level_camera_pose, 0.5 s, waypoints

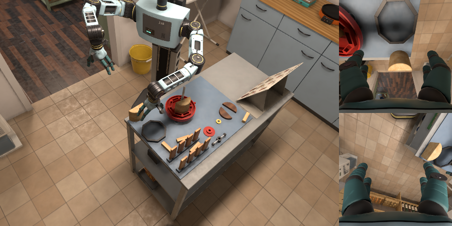R -297 944 1001, 0 100 0, 92 0 -40, 112, tips 19 -66 131, 19 66 131, -19 66 131, -19 -66 131. L -10 1104 833, -10 98 14, -77 1 -63, 112, tips 19 72 127, 19 -72 128, -19 -72 128, -19 72 128. Base. Camera 1285, 7 80 60, 100 -9 0
R426736500500600500592500460112t500500500i500500500m500500500r500500500 L498776458490598514423501437112t500500500i500500500m500500500r500500500 B500500500

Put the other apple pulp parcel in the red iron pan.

L479785473488598514426500433112i500499500r500499500
